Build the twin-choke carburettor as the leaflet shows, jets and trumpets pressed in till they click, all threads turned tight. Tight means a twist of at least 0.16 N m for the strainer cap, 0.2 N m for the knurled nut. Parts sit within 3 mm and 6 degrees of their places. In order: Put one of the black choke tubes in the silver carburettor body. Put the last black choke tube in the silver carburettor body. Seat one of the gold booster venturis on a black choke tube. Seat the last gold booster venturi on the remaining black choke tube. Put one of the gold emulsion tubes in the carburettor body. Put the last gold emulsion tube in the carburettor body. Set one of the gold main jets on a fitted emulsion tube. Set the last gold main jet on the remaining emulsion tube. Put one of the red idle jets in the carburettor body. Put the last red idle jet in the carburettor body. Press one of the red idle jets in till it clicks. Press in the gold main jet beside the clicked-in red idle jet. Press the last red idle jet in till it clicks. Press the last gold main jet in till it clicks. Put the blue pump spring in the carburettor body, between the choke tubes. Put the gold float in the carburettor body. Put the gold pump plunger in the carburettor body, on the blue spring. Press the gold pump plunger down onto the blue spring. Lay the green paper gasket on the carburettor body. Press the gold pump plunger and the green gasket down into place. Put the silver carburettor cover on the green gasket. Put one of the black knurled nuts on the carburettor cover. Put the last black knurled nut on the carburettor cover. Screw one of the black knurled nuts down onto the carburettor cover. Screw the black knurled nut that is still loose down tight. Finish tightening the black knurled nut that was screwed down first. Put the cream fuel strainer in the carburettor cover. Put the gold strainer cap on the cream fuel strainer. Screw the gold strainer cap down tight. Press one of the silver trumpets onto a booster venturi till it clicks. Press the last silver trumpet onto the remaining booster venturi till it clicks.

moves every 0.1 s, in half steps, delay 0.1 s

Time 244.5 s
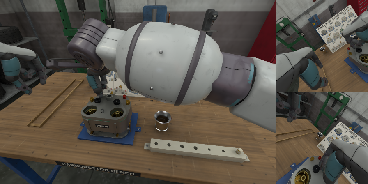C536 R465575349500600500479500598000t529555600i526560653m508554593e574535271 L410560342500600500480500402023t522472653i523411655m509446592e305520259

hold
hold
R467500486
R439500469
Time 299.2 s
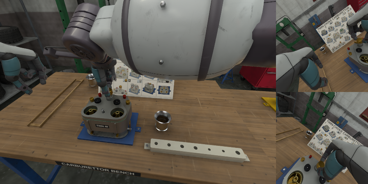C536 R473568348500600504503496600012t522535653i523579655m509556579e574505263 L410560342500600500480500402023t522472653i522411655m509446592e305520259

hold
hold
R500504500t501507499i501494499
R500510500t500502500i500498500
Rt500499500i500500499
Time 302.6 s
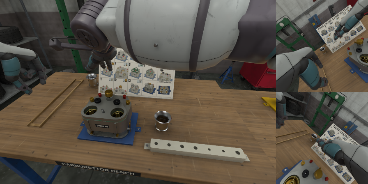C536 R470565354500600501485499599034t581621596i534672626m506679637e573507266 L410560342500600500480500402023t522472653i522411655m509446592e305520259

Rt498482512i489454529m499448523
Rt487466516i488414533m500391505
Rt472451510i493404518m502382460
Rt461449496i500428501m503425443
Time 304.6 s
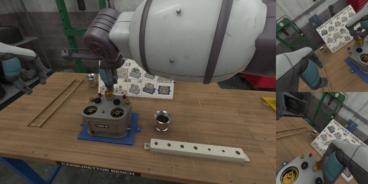C536 R476571351500600500485500599000t530555600i525564655m508555593e579511262 L410560343500600500480500402023t522472653i522411655m509446592e305520258

R499498465i501492497
R485498463i501493498
R470496462i501496499
R454494467i501496499
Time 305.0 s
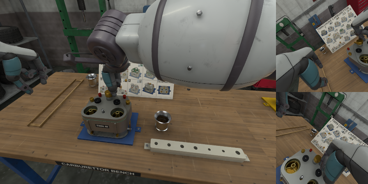C536 R479571345500600500486500599000t530555600i526559653m508555593e582510259 L411560343500600500480500402023t522472653i522411655m509446592e305520259

R449496492i501497499e467486522
R451500516i500499500e459486528
R471498536i499501500
R493498544i499501500
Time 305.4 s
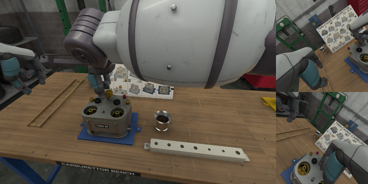C536 R469570342500600500485500599000t529554600i527558653m508555593e576507263 L410560342500600500481500402023t522472653i522411655m509446592e305520258

R514500539
R527506527i500501500
R534506517
R539504508
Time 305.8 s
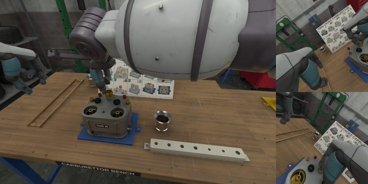C536 R469570350500600500485500599000t529554600i526560654m508555593e574509265 L410560342500600500481500402023t522472653i522411655m509446592e305520258

R538504496e524500482
R535502488i500497499e526500480
R524500476i500496499e526502480
R514500467i500496499e522500482
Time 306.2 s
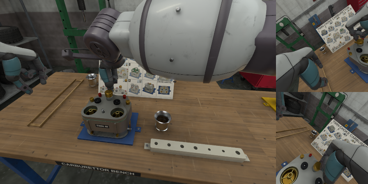C536 R477571351500600500485500599000t530555600i525563654m508555593e578510262 L411560343500600500480500402023t522472653i522411655m509446592e305520259

R499500465e515496486
R487500464i501494498e507494493
R471498461i501493498e494490500
R453496463i501493498e485486508
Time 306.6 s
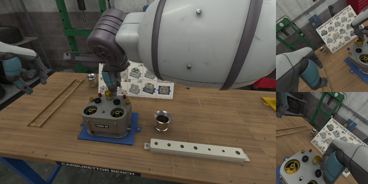C536 R479571346500600500486500599000t530555600i525563655m508555593e582510259 L411560343500600500480500402023t522472653i522411655m509446592e305520259

R445496486e471488520
R450500514i500499500e465494528
R471500536i500501500e466498526
R493498544i500501500e476502518
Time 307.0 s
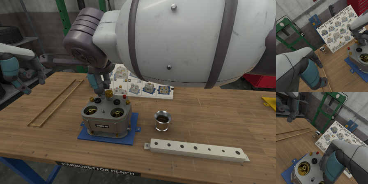C536 R469570342500600500485500599000t530554600i526558653m508555593e576508263 L410560342500600500481500402023t522472653i522411655m509446592e305520258

R515500537e495506506
R528506525i500501501
R534504517
R537504509
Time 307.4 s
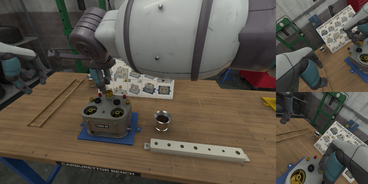C536 R469570350500600499485500599000t529554600i526560654m508555593e574509265 L410560342500600500481500402023t522472653i522411655m509446592e305520258

R537502498i500498499
R532502488i500494498
R524500479
R513500471i501492498
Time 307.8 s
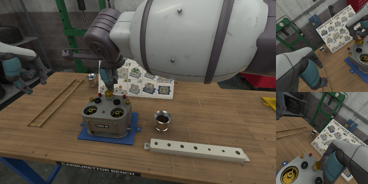C536 R477571351500600500485500599000t530555600i525565655m508555593e579510262 L411560343500600500480500402023t522472653i522411655m509446592e305520259

R501500466e512492487
R488500462i501492497e506488490
R471498461i501493498e496488499
R453496463i501494498e482490511
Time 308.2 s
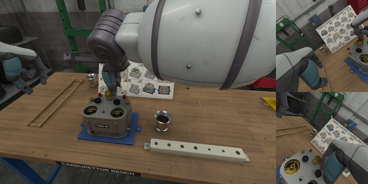C536 R479571346500600500486500599000t530555600i525563655m508555593e582509259 L411560343500600500480500402023t522472653i522411655m509446592e305520259

R445496486i501495498e470490522
R451500513i500498499e461494529
R471500536i500501500e467496525
R491498546i500502501
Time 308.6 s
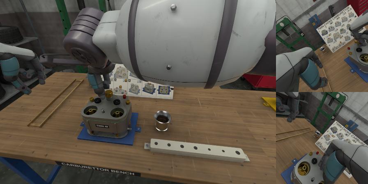C536 R469570342500600500485500599000t530555600i527555652m508555593e576508263 L410560342500600500481500402023t522472653i522411655m509446592e305520258

R509500551
R517506547i500501501
R513506530
Ri499501500
